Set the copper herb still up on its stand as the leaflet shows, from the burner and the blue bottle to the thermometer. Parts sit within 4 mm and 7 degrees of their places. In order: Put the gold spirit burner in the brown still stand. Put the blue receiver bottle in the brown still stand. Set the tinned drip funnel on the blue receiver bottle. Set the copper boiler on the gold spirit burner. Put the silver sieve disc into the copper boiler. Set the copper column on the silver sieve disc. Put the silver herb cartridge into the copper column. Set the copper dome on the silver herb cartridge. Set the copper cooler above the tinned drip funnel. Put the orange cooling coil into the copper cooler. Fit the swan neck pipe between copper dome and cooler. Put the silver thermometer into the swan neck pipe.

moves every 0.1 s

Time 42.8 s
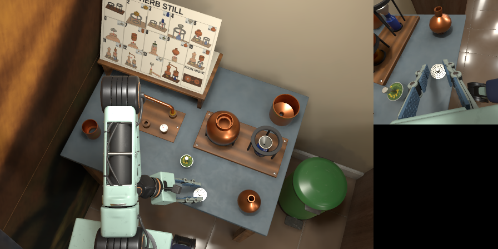C569 R509837321571570508511500401038e463708352

hold
hold
R501504500500500500496
R502509501500500500489
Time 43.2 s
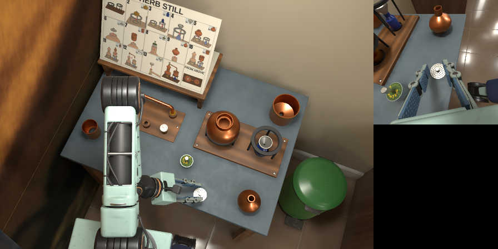C569 R509838321571570508511500401032e463709352

R504514501
R506516501500500500496
R505514501
R504510500
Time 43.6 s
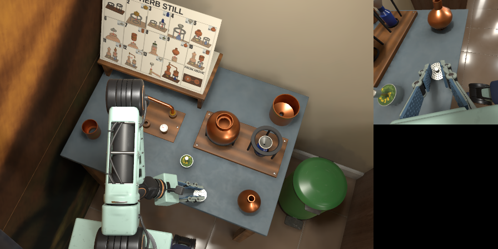C569 R511845322571570508511500401024e464716354

R502505500
R501502500
hold
R500500500500500500476
hold
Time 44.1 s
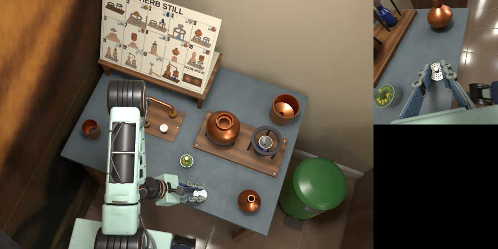C569 R512846321571570508511500401024e465717354

hold
hold
hold
hold
hold
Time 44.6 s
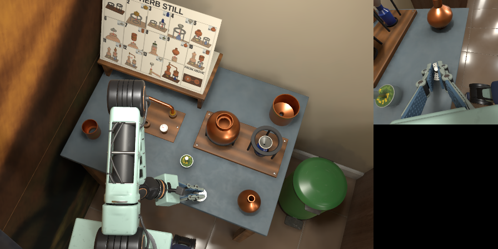C569 R512846321571570508511500401011e465717354

hold
R500494501500499500500
R501486504500498500500
R504476512500496500500
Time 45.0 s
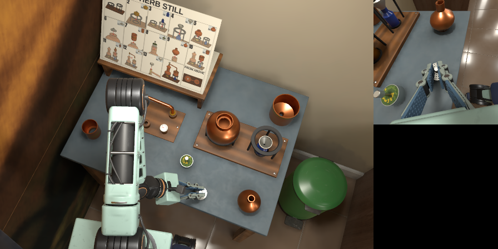C569 R512841323571570509513500401011e465714353

R506469521500494500500
R507463528500491500500
R509461532500490500500
R510461534500490500500
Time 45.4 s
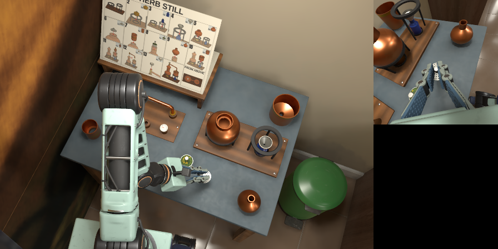C569 R516825336568571518526500403011e466693346

R510462535501491499500
R509463536501490499500
R510462538500490500500
R512464538500490500500
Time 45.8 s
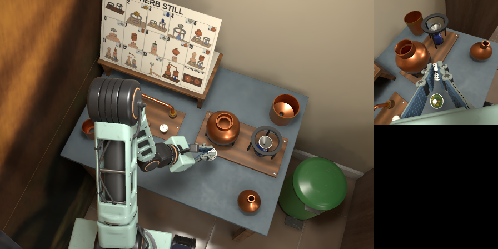C569 R519810349566570527538500408011e467674332

R514466539501490500500
R517471540501490499500
R520478541500490499500
R521490538500491500500e509499499
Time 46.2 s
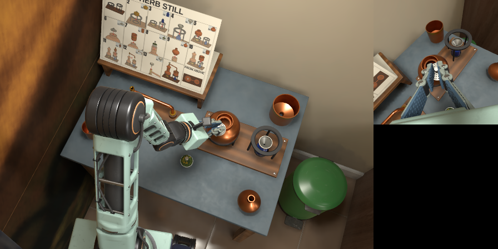C569 R528797369561570538553500415011e469664321

R520501532501493500500
R514509519501495500500
R506512509501496500500
R501507503
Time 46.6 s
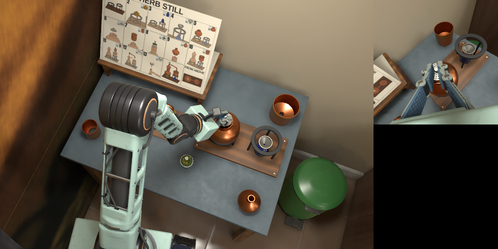C569 R533800377558570542559500419011e474668325

R499503500
hold
hold
R500503500
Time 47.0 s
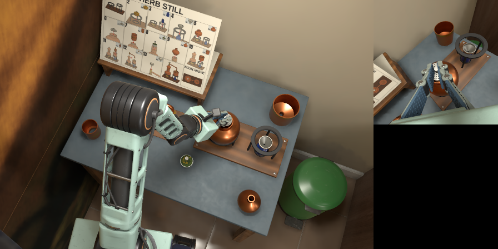C569 R533801377558569543559500419011e475668326

R500506500
R500508501
R500508500
R500508500
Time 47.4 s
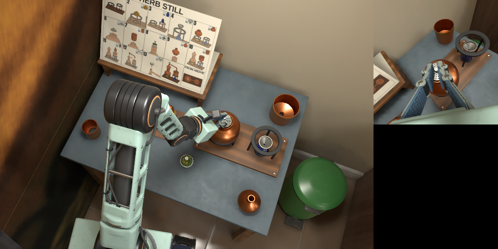C569 R533804377558570543559500419011e476671328

R500507500
R500507500
R500508500
R500507500
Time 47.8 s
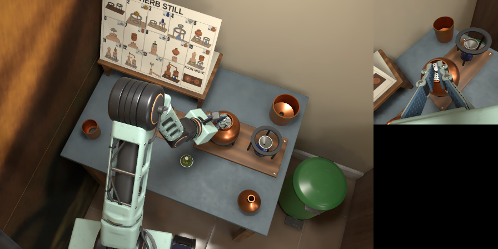C569 R533808377558570543559500419011e477673330

R500505500
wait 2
R500500500
hold
R500500500499500500510
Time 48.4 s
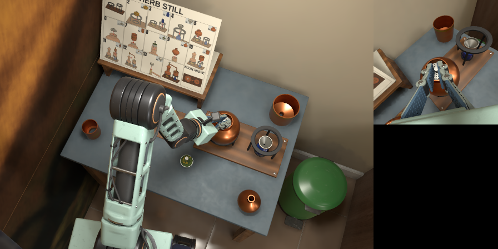C569 R533808377558569543559500419011e478675331

R500500500499500500507
hold
hold
hold
hold
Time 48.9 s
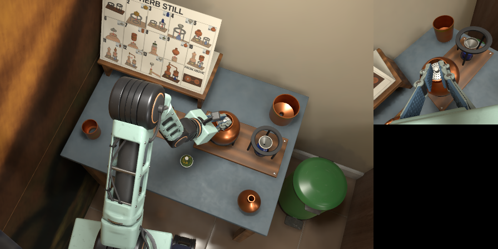C569 R533808377558570542559500419018e477674331

R500494500
R498487500
R491485500501498500500
R480487501501495500505
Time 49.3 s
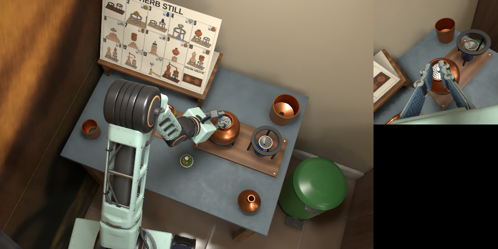C569 R530803377557569544561500421018e476671328

R465491502500492500500
R454494503500490500513
R448497504500489499500
R445500504500488499510e477497498
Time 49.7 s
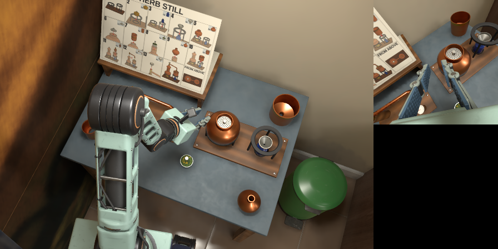C569 R509801378550569552572500431033e469667325

R443501503501487500500e477499499
R445502501501488500510
R445504501500488500500
R445505500500488500510
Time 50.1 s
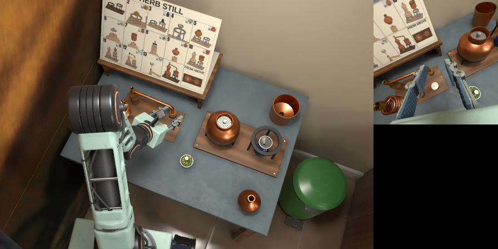C569 R485802379540569561584500445049e459667325

R446506498500488500500
R444507497501488500509
R444508497501488500500
R446509496500488500509
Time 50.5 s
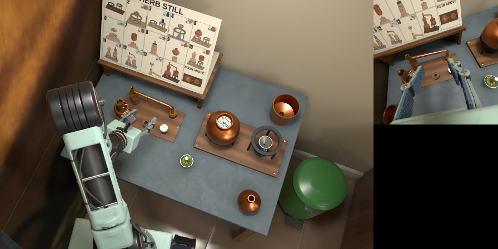C569 R460805377528568568592500461063e448670326

R447509494500488500500
R447510493500488500510e473511502
R446512493500487500500e471513502
R446513494501487500510e473515503
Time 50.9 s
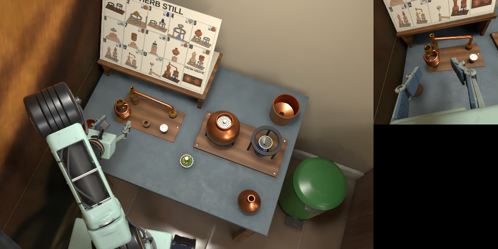C569 R437810374516567572598499479079e436675327

R448516494501488500500
R448519496500488500500
R455523500500489500500
R464526502500490501500
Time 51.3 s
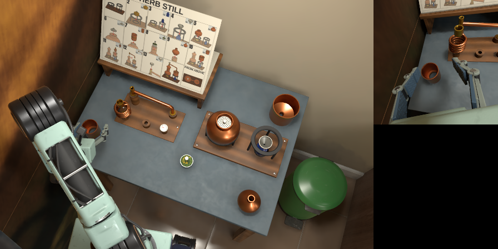C569 R417818373505567574600499494085e425684330

R479523504500492501500
R492516505500495500500
R499508503
R500502501500499501500
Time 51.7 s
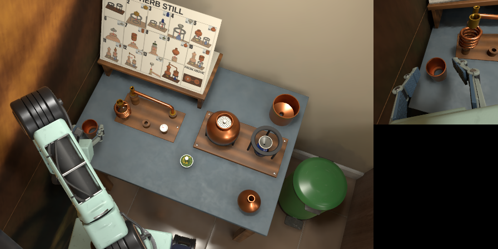C569 R412825374499567575600499502085e422692333

R500500500
hold
R500501500500500500497
R500504502
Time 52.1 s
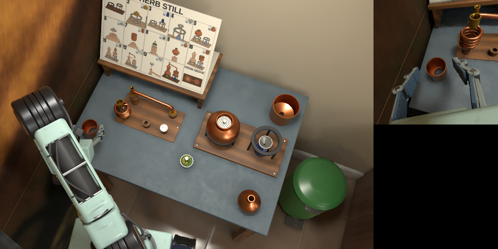C569 R412825374499567575600500502083e423692334

R500509505500500500493
R499514507
R499517507500500501495
R500517508
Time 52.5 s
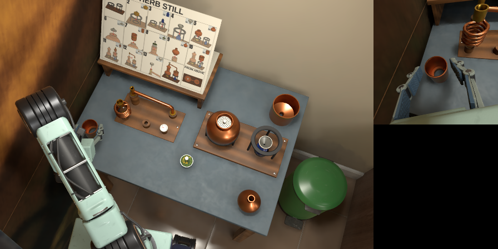C569 R411832377498567575600501502073e422698337

R500515507500500500497
R500512506
R500510504
R500506502
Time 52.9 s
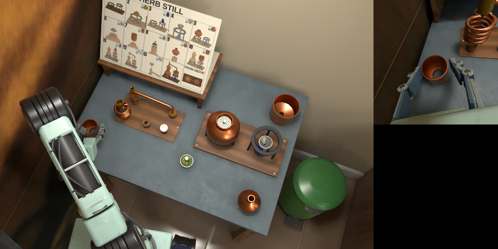C569 R411837380498566575600500502070e421703339

hold
hold
R500499500500500500460
R500500500500500500460
R500500500500500500460
